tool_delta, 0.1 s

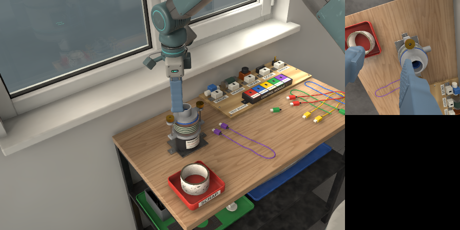R -28 541 791, -1 100 5, -2 -5 100, 60. Camera 783, -5 61 79, 100 8 0

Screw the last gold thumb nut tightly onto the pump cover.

R478475487504499500500
